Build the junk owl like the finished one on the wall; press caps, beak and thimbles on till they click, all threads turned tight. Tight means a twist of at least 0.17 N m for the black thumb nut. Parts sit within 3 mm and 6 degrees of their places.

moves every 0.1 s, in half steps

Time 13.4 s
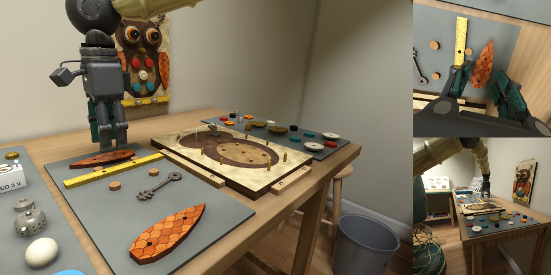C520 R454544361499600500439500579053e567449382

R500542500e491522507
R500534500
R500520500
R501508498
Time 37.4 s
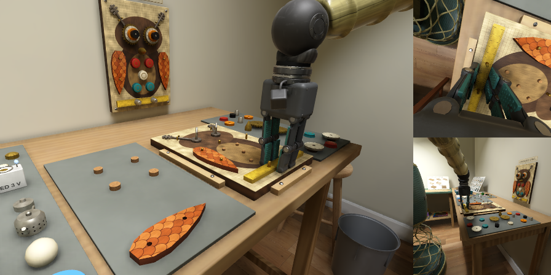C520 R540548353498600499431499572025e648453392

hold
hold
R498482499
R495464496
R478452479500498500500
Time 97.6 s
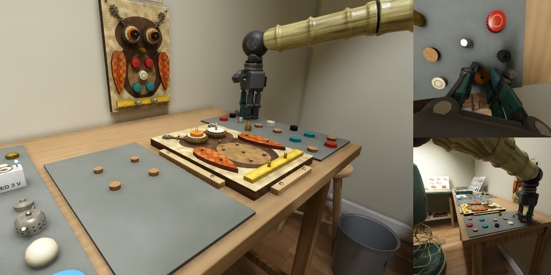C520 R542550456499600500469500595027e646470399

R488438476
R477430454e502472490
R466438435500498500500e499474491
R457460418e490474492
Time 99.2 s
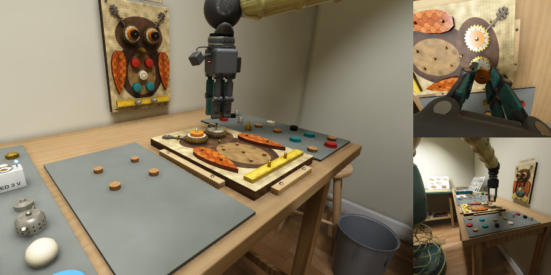C520 R511536397500600500465500594027e629451394

R495506491
R499504497
R501502498
hold
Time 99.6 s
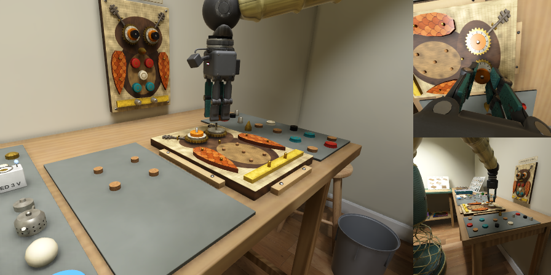C520 R510537396500600500465500594027e628451394

hold
hold
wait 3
R500506500500498500500
R501510503
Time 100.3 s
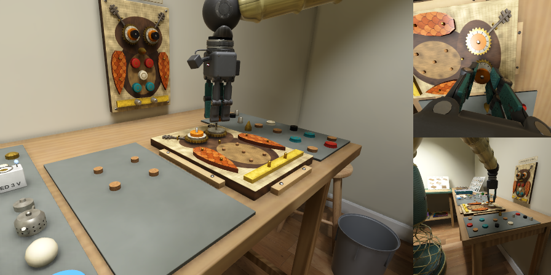C520 R510537396499600500465500594027e628451394

R501512503
R500512500
R499516497
R501522498
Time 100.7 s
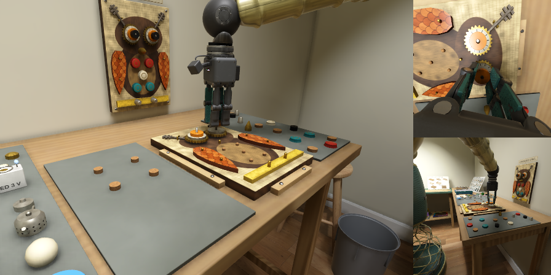C520 R511541396500600500464500593027e627452395

R500520500e500514506
R500514500
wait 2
R502508501
R502504501
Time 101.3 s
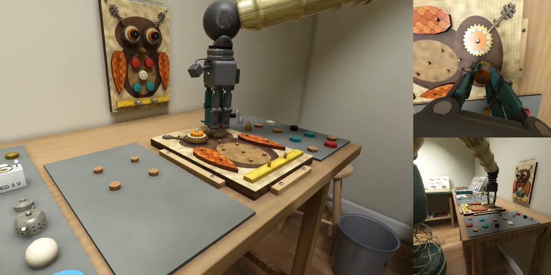C520 R511542396499600500464500593027e628454396

R500504500
R496504500500500500500
R499504497
R501504496
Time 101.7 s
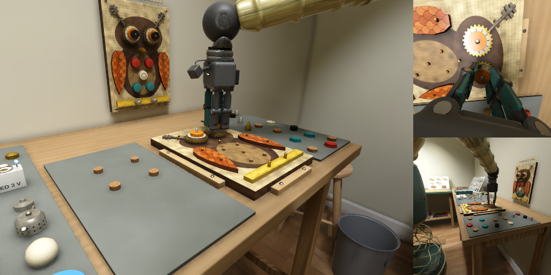C520 R511543396499600500464500593027e627454396

R501504498
R500506500
R499504502
hold
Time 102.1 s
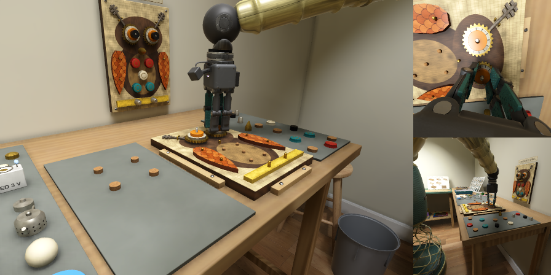C520 R511544396499600500464500593027e627454396

hold
hold
R500500500500500500510
R500500500500500500509
hold
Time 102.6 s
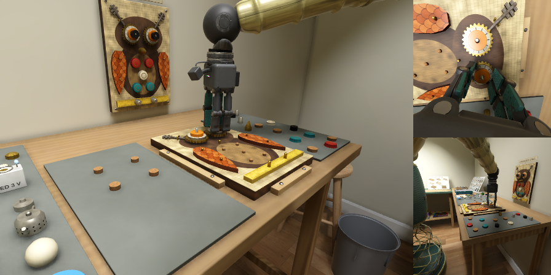C520 R511544396499600499464500593038e627454396

hold
hold
hold
R499482497
R504466501
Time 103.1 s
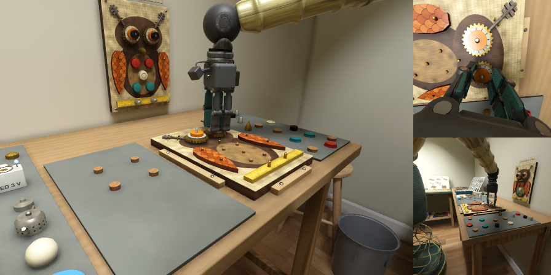C520 R511543396499600499464500593037e627454395

R531460514e540498497
R562466529500500500494e568510497
R584482538500498500500e588520496
R591496541e593528494
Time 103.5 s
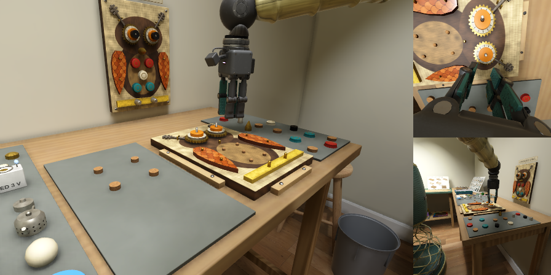C520 R522536401499600500464500593031e641455394

R593498543e594532492
R594500544498498499500e591534489
R594500544e589540488
R593500543501498498500e586542485
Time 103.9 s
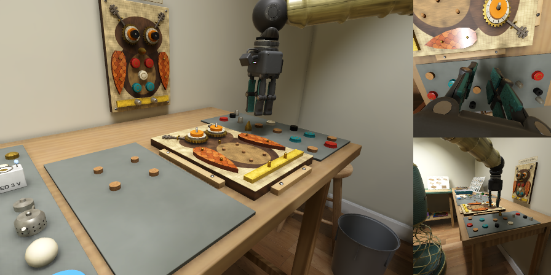C520 R543536411498600499463500593031e662463392

R593500543e583540481
R593500543501498498500e579546480
R589500542e573546479
R580504538e561546481
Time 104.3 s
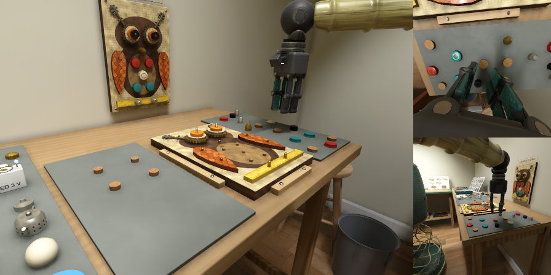C520 R561536419498600499462500592031e680473387

R558510527
R536516517501498498500
R518518509
R507516505
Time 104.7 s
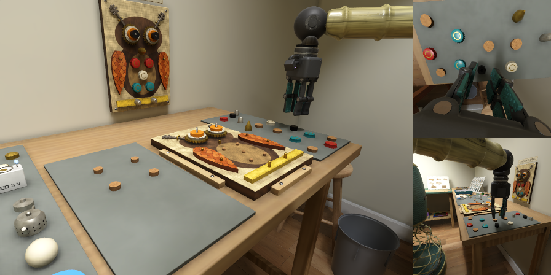C520 R572538425499600499461500592031e687480385

R502510501
R500504500
hold
hold
hold
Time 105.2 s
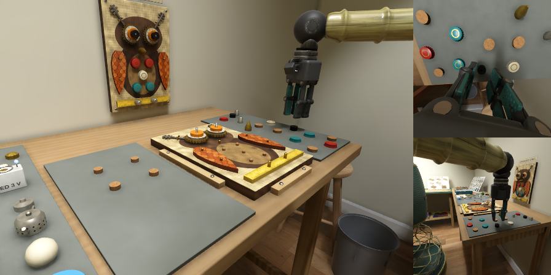C520 R573541425499600500461500592031e687480385

hold
hold
R501514498
R501528498
R500540500
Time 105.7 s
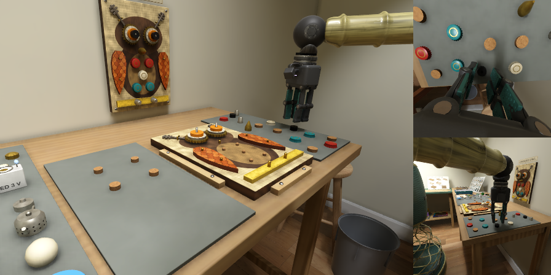C520 R573545425499600500461500592031e687481385

R498542499
R499532497
R501518498
R501508498
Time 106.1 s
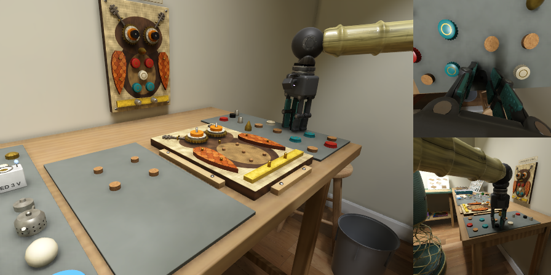C520 R573551425499600500461500592031e687482386

hold
hold
R498498499500500500469
hold
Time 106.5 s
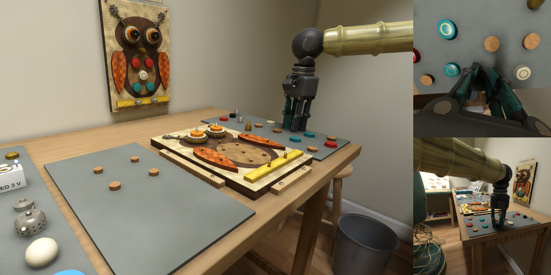C520 R573551425499600500461500592024e687482386

hold
hold
R501498498
hold
